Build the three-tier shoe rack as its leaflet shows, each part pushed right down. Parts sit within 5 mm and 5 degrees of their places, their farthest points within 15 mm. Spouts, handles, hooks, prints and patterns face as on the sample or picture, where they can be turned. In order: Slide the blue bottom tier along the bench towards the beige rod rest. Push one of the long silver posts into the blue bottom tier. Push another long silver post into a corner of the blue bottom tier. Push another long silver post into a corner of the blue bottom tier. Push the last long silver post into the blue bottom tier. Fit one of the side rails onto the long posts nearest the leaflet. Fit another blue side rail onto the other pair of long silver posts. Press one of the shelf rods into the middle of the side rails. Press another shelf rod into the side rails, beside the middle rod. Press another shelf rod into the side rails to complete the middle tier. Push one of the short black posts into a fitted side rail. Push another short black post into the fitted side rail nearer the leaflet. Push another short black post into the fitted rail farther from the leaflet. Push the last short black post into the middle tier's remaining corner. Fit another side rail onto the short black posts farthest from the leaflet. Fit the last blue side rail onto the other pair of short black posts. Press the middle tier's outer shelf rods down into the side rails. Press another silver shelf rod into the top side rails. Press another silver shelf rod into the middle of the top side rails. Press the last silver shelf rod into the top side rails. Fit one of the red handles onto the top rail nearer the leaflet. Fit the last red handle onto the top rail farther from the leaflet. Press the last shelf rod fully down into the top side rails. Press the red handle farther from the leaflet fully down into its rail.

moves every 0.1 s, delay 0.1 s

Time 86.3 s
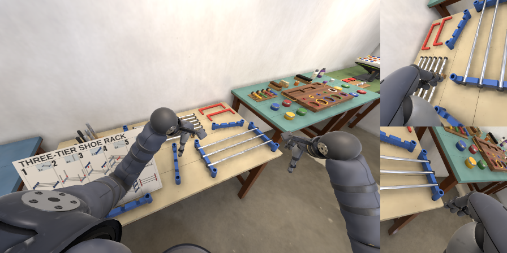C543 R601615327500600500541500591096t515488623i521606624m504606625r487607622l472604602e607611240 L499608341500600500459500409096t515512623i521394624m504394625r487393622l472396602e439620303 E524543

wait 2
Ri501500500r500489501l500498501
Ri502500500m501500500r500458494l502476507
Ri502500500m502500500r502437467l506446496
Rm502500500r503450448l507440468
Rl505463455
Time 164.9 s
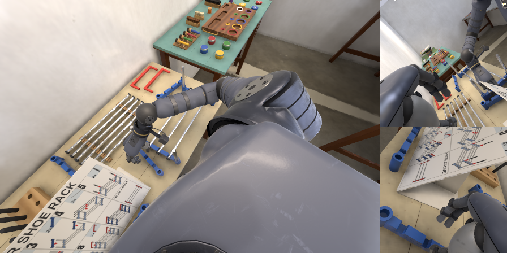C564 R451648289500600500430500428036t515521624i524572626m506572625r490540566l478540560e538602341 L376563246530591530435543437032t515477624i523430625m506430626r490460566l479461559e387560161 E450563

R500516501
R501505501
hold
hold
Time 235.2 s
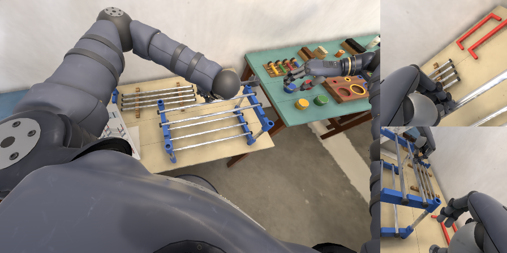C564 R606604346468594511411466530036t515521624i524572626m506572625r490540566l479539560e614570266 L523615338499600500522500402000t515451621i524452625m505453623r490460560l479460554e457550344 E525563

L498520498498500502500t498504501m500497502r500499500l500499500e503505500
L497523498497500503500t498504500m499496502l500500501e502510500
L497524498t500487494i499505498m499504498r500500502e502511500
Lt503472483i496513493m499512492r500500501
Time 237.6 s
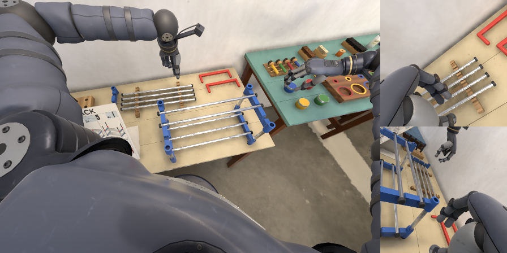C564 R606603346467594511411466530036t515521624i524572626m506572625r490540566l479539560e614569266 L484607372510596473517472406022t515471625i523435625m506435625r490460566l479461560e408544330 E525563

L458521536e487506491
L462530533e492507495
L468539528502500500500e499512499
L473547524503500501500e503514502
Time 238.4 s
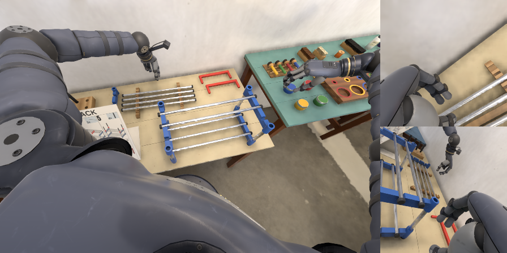C564 R606605346468594511411466530036t515521624i524572626m506572625r490540566l479539560e614570266 L458638396508596474515473405022t515471625i523435625m506435625r490460566l479461560e407553329 E525563

L493534505
L497528499
L500515498
hold
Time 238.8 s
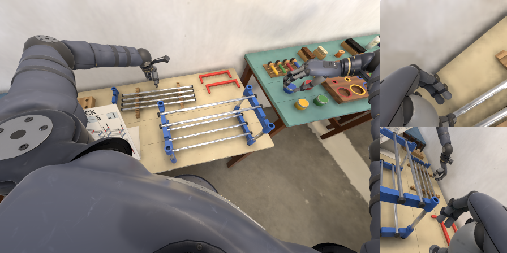C564 R606605346468594511411466530036t515521624i524572626m506572625r490540566l479539560e614570266 L454655399504597477515477404022t515471625i523435625m506435625r490460566l479461560e412561331 E525563

hold
hold
L501507498
L501515496501500501500
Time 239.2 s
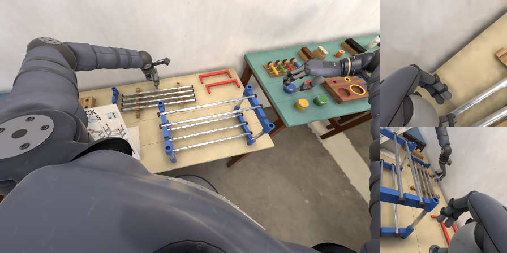C564 R606605346467594511411466530036t515521624i524572626m506572625r490540566l479539560e614570266 L454655399504597478515477404022t515471625i523435625m506435625r490460566l479461560e412561331 E525563

L501516496
L500513496
L500511497
L501510497
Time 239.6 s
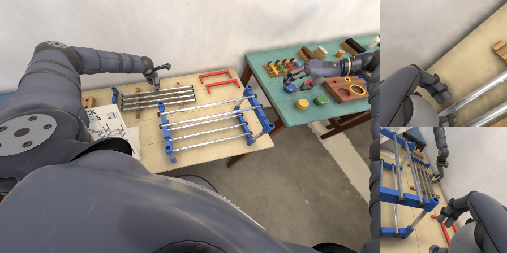C564 R606605346467594511411466530036t515521624i524572626m506572625r490540566l479539560e614570266 L454662397503598479516478404022t515471625i523435625m506435625r490460566l479461560e414564332 E525563

L501506499
L500502500
hold
hold
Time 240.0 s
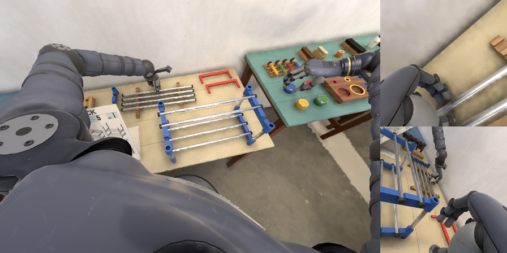C564 R606605346467594511411466530036t515521624i524572626m506572625r490540566l479539560e614570266 L454664396503598479516478404022t515471625i523435625m506435625r490460566l479461560e414565332 E525563

Lt500494500i500504500m500504500
Li500505500m500505500
Lt500494500i500505500m500505500
Lt500494500i500506500m500505500
Lt500499499i500506500m500505500
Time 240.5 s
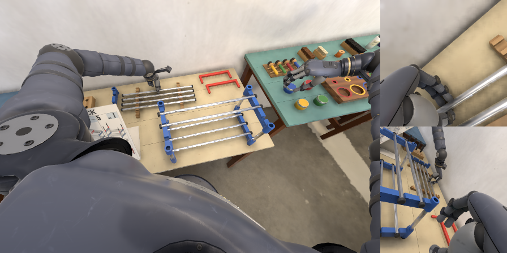C564 R606605346467594511411466530036t515521624i524572626m506572625r490540566l479539560e614570266 L454664396503598479516478404012t515466625i523440626m506440625r490460566l479461560e414565332 E525563

Li500504500m500503500
Lt500493498i500502499m500502499l500500499
Lt501486496i499503498m500502498r500500498l500500498
Lt501483495i499504497m500504497r500500497l501500497
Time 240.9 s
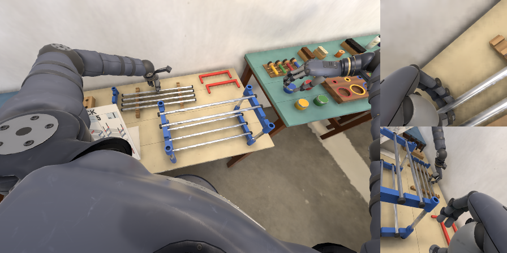C564 R606605346467594511411466530036t515521624i524572626m506572625r490540566l479539560e614570266 L454664396503598479516478404009t515467625i524443626m506443626r490460566l479461560e414565332 E525563

Lt501486496i499506498
Lm499506497r500500497l501499497
Lt501488496r500500497
Ll500500498
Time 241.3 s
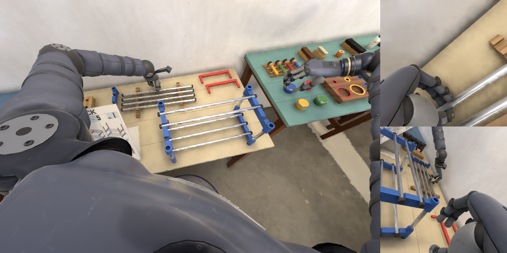C564 R606605346467594511411466530036t515521624i524572626m506572625r490540566l479539560e614570266 L454664396503598479516478404007t515464625i524442626m506442625r491460562l479460556e414565332 E525563

L500497500r499500497l500500498
L500486500
L501474499499501500500r500499497l500499498e491484498
L504466496498505500500e490481499
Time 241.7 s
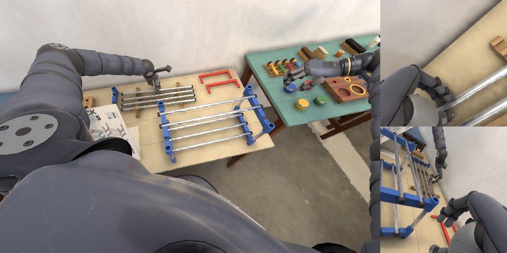C564 R606605346467594511411466530036t515521624i524572626m506572625r490540566l479539560e614570266 L454662396503598479516478404007t515464624i524442626m506442625r490460559l479460554e413564331 E525563

L509463491495511501500
L514456486493518502500i498507497r500499499l500499499
L518450483491523503500
L519448481491525502500
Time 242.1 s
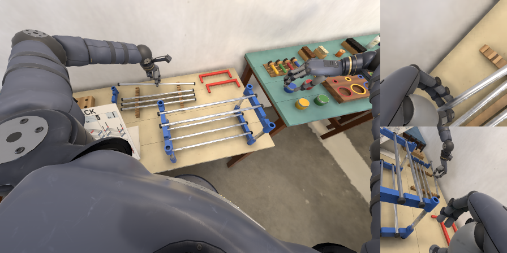C564 R606604346467594511411466530036t515521624i524572626m506572625r490540566l479539560e614570266 L457645393498596473501473404007t515464624i524442626m506442625r490459557l479459552e408555330 E525563

L519448480491526501500r499499499l500499499
L519449481491527501500e499482500
L519450481492527501500e503482501
L519451481492526500500e505484503
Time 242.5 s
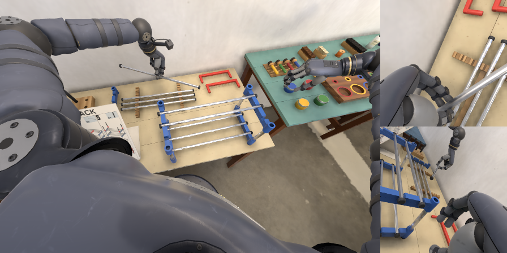C564 R606604346467594511411466530036t515521624i524572626m506572625r490540566l479539560e614570266 L465623384483592465466461415007t515464624i523442625m506442625r490458556l478458551e406548329 E525563

L519453480492526499500
L520457479493527498500
L521464477494527498500
L523469475494527497500
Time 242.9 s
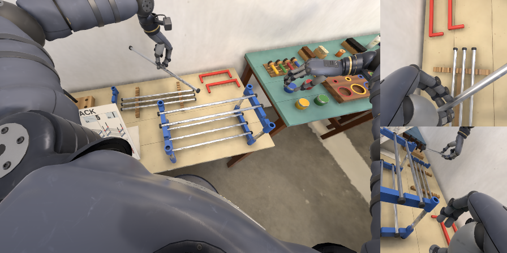C564 R606604346467594511411466530036t515521624i524572626m506572625r490540566l479539560e614570266 L473600374468588466433453443007t515464624i523442625m506442625r490458556l478458551e409540330 E525563

L525474472494527497500
L527480470495526496500e513491507
L528485468495526495500
L529490466495526495500
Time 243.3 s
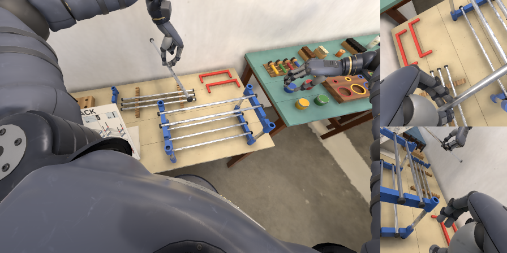C564 R606604346467594511411466530036t515521624i524572626m506572625r490540566l479539560e614570266 L483591363460588473415454474007t515464624i523442625m506442625r490458556l478458551e412538332 E525563

L530495464495526495500
L531498463496526494500
L531499463496525493500
L531499463496525492500e521501509
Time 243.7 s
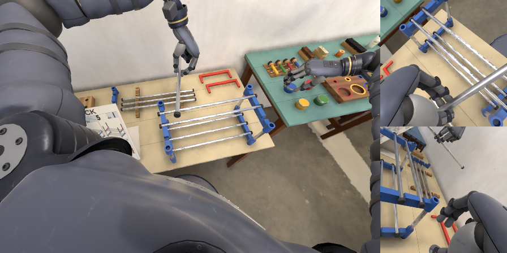C564 R606604346468594511411466530036t515521624i524572626m506572625r490540566l479539560e614570266 L496588348458590484409460512007t515464624i523442625m506442625r490458556l478458551e419538336 E525563

L530500463496526492500
L530500463497526492500
L529500464497525491500
L527501467497525490500
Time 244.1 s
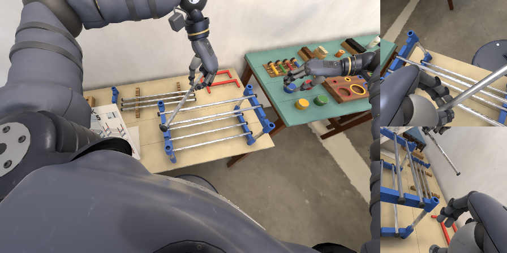C564 R606604346468594511411466530036t515521624i524572626m506572625r490540566l479539560e614570266 L509588332465593494417472549007t515464624i523442625m506442625r490458556l478458551e430540340 E525563

L525503470497525490500e524506506
L523509472497525490500
L521516473496524490500
L518527477496524489500
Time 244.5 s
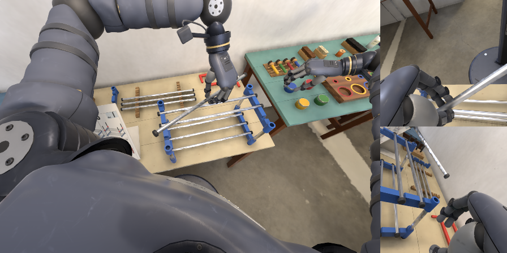C564 R606604346468594511411466530036t515521624i524572626m506572625r490540566l479539560e614570266 L521589319478598502439485578007t515464624i523442625m506442625r490458556l478458551e441543343 E525563

L514534481497524489500
L510533486498522489500
L507529490498519490500e508519499
L505527494498511494500
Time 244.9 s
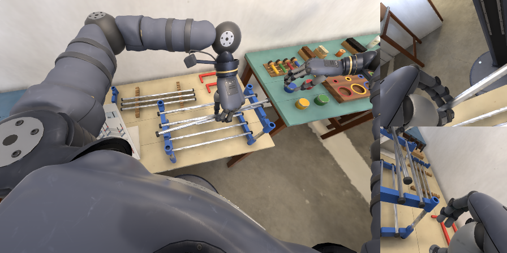C564 R606604346468594511411466530036t515521624i524572626m506572625r490540566l479539560e614569266 L528604310497600501472498596007t515464624i523442625m506442625r490458556l478458551e449556343 E525563

L503525496
L501515498500500500500
L500504500
hold
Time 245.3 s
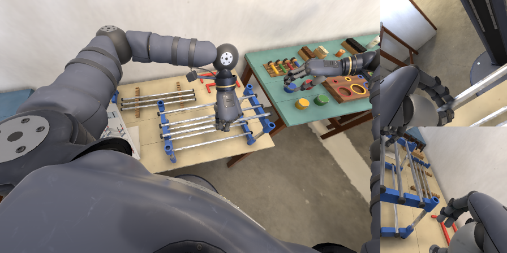C564 R606604346467594511411466530036t515521624i524572626m506572625r490540566l479539560e614570266 L529613308500600500478500598007t515464624i523442625m506442625r490458556l478458551e450560343 E525563

hold
hold
L498504501
L497509501500499500500
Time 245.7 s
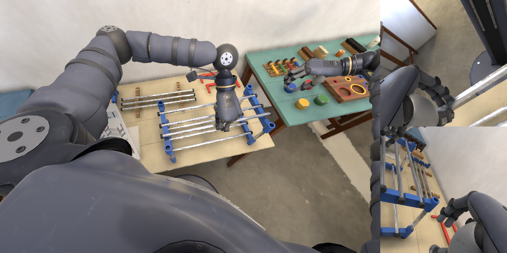C564 R606604346467594511411466530036t515521624i524572626m506572625r490540566l479539560e614570266 L529613309500600500478500598007t515464624i523442625m506442625r490458556l478458551e450560343 E525563

L498511501
L499510500
L500506500
hold
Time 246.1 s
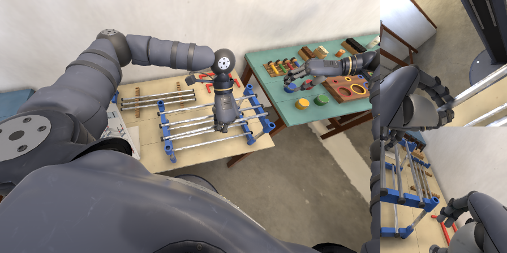C564 R606604346468594511411466530036t515521624i524572626m506572625r490540566l479539560e614570266 L529617309500600500477500597007t515464624i523442625m506442625r490458556l478458551e450562342 E525563

hold
L501502499500501500500
L501501497500502500500
L501503497
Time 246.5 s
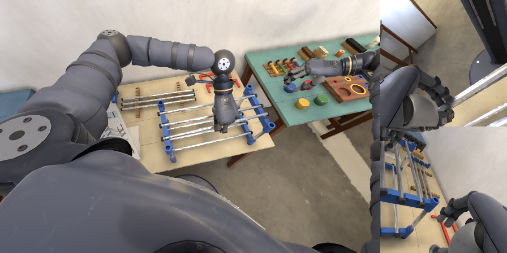C564 R606604346468594511411466530036t515521624i524572626m506572625r490540566l479539560e614570266 L529617309500600501478499598006t515464624i523442625m506442624r490458556l478458551e450562342 E525563

L501505498500501500500
hold
Lt501492498r500499500
hold
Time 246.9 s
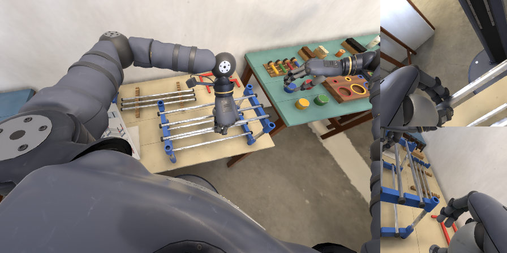C564 R606604346467594511411466530036t515521624i524572626m506572625r490540566l479539560e614570266 L529619308500600500480500598000t516459623i523445624m506445624r490458556l478458551e450563342 E525563

Lt500497499i499505498
L500500500
L500502500
L500505500i500504499
L500506500t500497499
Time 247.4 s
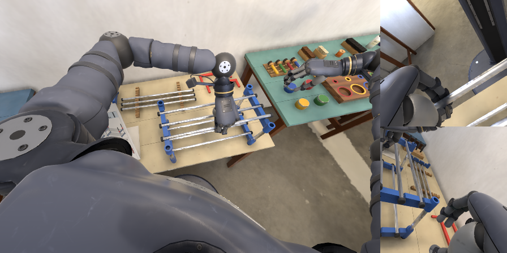C564 R606604346467594511411466530036t515521624i524572626m506572625r490540566l479539560e614570266 L529619308500600501479500598000t516457623i522446624m506447623r490457556l478458551e450563342 E525563

L500506500t500494498i500501500
Lt499506502i501496502m501498503r500503510l501503509
Lm501500503
L500500500m500502502
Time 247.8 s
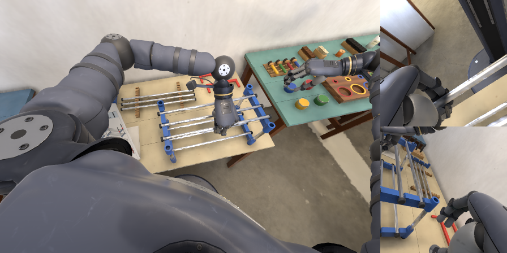C564 R606604346467594511411466530036t515521624i524572626m506572625r490540566l479539560e614570266 L529621308500600501480499598000t515457623i523445625m506446624r490458558l478459553e451565342 E525563

Lt500501500i500501500m500500499
Lt501494499i499504499m500502499r500499500l500500499
Lt501489497i499506498m500503498r500500497l500500497
Lt501489496i499506498m499504498r500500498l501500498
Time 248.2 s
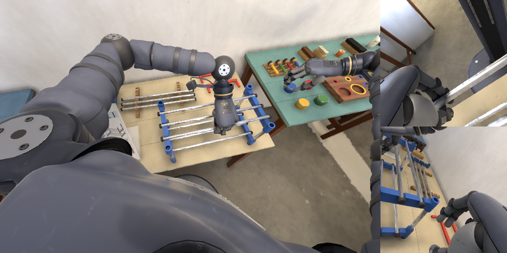C564 R606604346467594511411466530036t515521624i524572626m506572625r490540566l479539560e614570266 L529621308500600501480499598000t515461624i524445625m506447625r490460566l479461559e451565342 E525563

Lt501495498i500502499m500501499
Lt500505500i500495500m500494500r500500501l500500501
Lt500514502i501489501m500488501r500500502l500500502
Lt500515502i501489501m500488501
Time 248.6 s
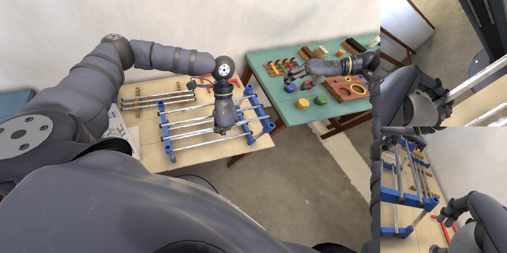C564 R606604346467594511411466530036t515521624i524572626m506572625r490540566l479539560e614570266 L529621308500600501480499598000t515458623i523444625m506445624r490460564l479461558e451565342 E525563

Li500493501
hold
hold
hold
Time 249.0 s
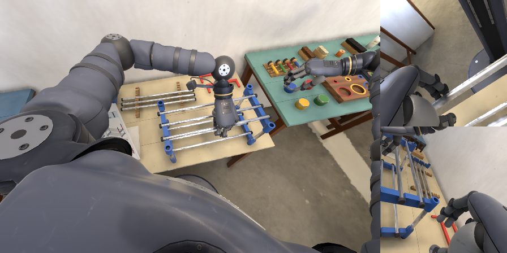C564 R606604346467594511411466530036t515521624i524572626m506572625r490540566l479539560e614570266 L529621308500600501480500598022t515472625i524435626m506435625r490460566l479461559e451565342 E525563

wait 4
L500495500
L500487499
L500483499
L500483499
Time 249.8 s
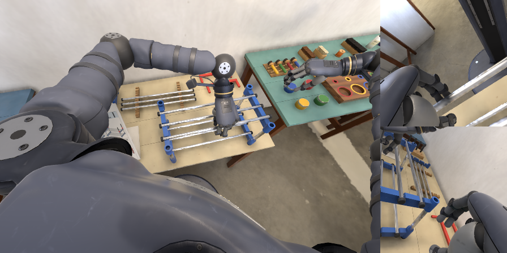C564 R606604346467594511411466530036t515521624i524572626m506572625r490540566l479539560e614570266 L529619308500600500479500598022t516472625i524435626m506435625r490460566l479461559e451564342 E525563

L500488499
L500495499
hold
L500500500
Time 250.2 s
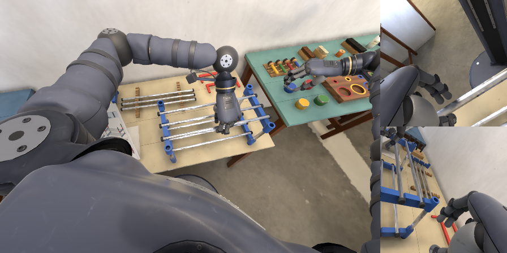C564 R606604346467594511411466530036t515521624i524572626m506572625r490540566l479539560e614570266 L529614307500600501480500598022t516472625i524435626m506435625r490460566l479461559e450562342 E525563

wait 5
Lt499493500i500506500m500505500
hold
Li500507499m500505500
Lt500494499i500507499m500505500
Lt500495500i500506500m500505500
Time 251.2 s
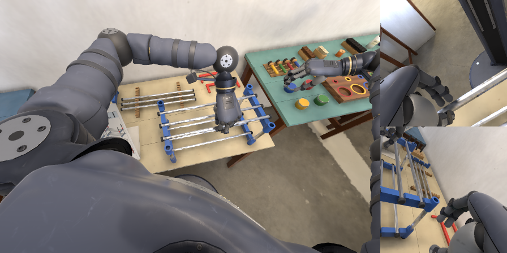C564 R606604346467594511411466530036t515521624i524572626m506572625r490540566l479539560e614570266 L529614307500600501480500598010t515466625i524441626m506440625r490460566l479461559e450562342 E525563

Lt500495500m500505500
Lt500496500i500499500m500505500
L499501500t500496500i500500499m500501500
Lt501494497i499505498m500503498r500500499
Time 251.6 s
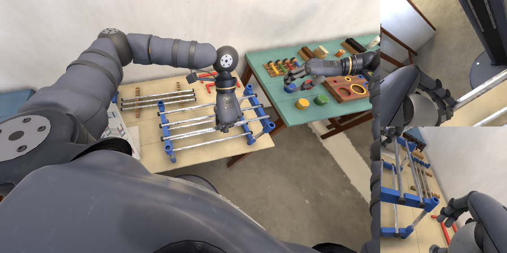C564 R606604346467594511411466530036t515521624i524572626m506572625r490540566l479539560e614570266 L529613307500600500480500598000t515460625i524445626m506445626r490460566l479461559e450562343 E525563

Ll500500499
Lt501494498i499506499m500505498r500500498
Ll500500498
hold
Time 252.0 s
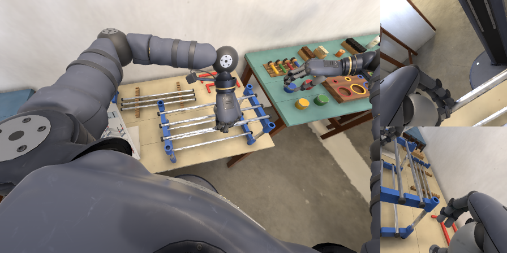C564 R606604346467594511411466530036t515521624i524572626m506572625r490540566l479539560e614570266 L529613307500600500480500598000t515457623i524448625m507445625r490460564l479461558e450562343 E525563

hold
L500502501
L500506501
L499511501
L499515502
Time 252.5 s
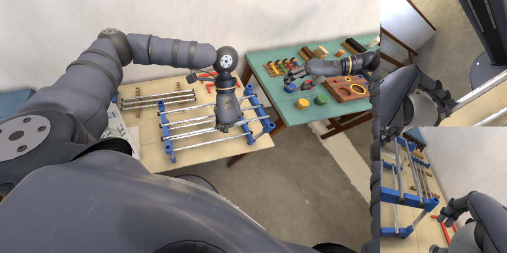C564 R606604346468594511411466530036t515521624i524572626m506572625r490540566l479539560e614570266 L529614307500600500480500598000t515457624i524449625m507446625r490460564l478461557e451562343 E525563

L499516503501500501500
L498518503
L498523504
L498523504
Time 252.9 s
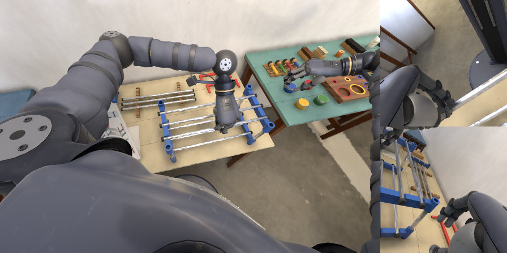C563 R606604346468594511411466530036t515521624i524572626m506572625r490540566l479539560e614570267 L530616308500600501479499598000t515458624i524448625m507446625r490460564l478461557e451563343 E525563

hold
hold
hold
L498520505
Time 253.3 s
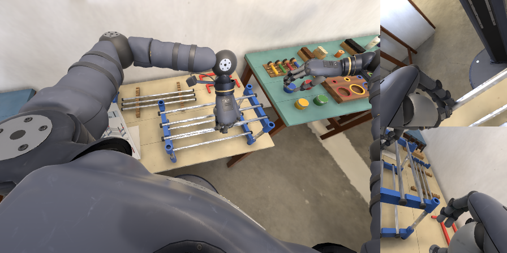C563 R606604347468594511411466530036t515521624i524572626m506572625r490540566l479539560e614570267 L530616309501600502479498598000t514458624i524448625m507445625r490460564l478461557e451564343 E525563

L497517506e501504499
L497514507e499501500
L497512507
hold
hold
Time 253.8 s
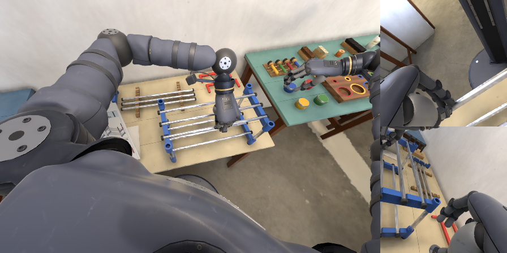C563 R606604346468594511411466530036t515521624i524572626m506572625r490540566l479539560e614570267 L529616309500600501479499598000t514457624i524448625m507445625r490460564l478461557e450562343 E525563

hold
L498512504
L498511504
L498508502
L499504501499500500500
L499499500
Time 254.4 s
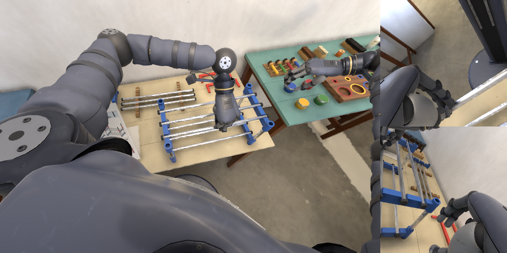C564 R606604346467594511411466530036t515521624i524572626m506572625r490540566l479539560e614570266 L529616309500600501479499598000t515457624i524448625m507445625r490460564l478461557e450562343 E525563

L499492500
L500482500i499504499
L500473499t501494498i499504499m499503499r500499499
L500465499t501493497i499505498m499504498
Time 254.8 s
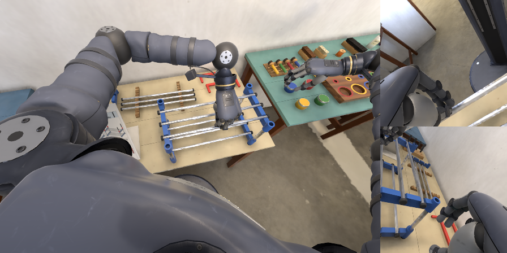C564 R606604346467594511411466530036t515521624i524572626m506572625r490540566l479539560e614570266 L529610309500600501479499598000t515457624i524449625m507447625r490460564l478461557e450560343 E525563

L500461500t502491497i499505498e502480502
L500465500t502491497i499506498m500504498r500500499l500500499e501479502
L500473499t502490496i498506498m500505498
L500486499t502489496
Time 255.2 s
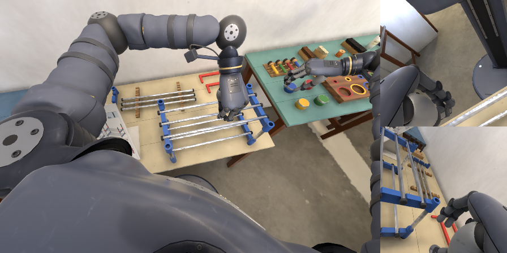C564 R606604346467594511411466530036t515521624i524572626m506572625r490540566l479539560e614570266 L529594308500600501479499598000t515456623i524450625m506448625r490459562l478461556e450551344 E525563

Lt501496499i499503499m500502499r500500497l501499498
L500500500t501499500i499502500m500501500
Lt501498499r500499498
L500500500t501497499r500499500
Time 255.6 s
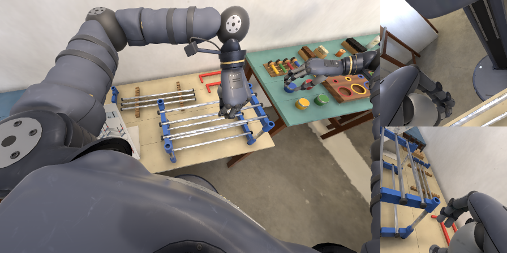C564 R606604346467594511411466530036t515521624i524572626m506572625r490540566l479539560e614570266 L529592308500600501479499598000t514457624i524449626m506448625r490459560l479460555e450551344 E525563

R500495500e500495500 L500496500e500495500
R500487500e500487500 L500488500e500488500
R500479500e500481500 L500480500e500482500
R499476499e500480500 L499476499e500480500
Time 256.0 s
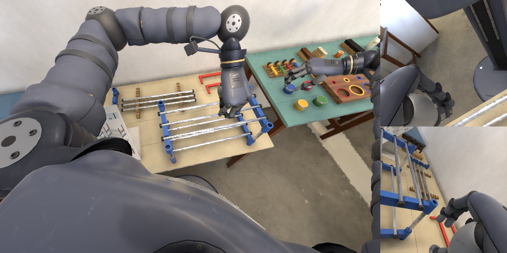C564 R606603346467594511411466530036t515521624i524572626m506572625r490540566l479539560e614570266 L529592308500600500479500598000t514457624i523450626m506448625r490459560l479460554e450552344 E525563

R499477499e500479500 L499477499e500478500
R500479500e500478500 L500479500e500478500
R501480500e500479500 L500480500e501479500
R500484500e500481500 L500484500e500482500
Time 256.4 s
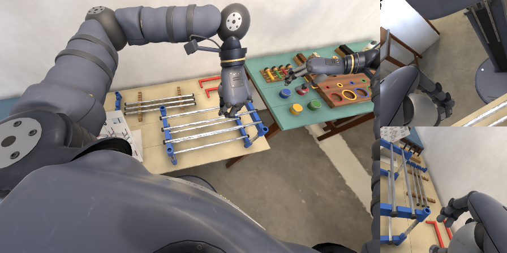C564 R606602346468594511411466530036t515521624i524572626m506572625r490540566l479539560e614570266 L529591308500600501479500598000t514457624i523450626m506448625r490459560l479460554e450551344 E525563

R500492500e499487500 L500492500e500488500
hold
hold
hold
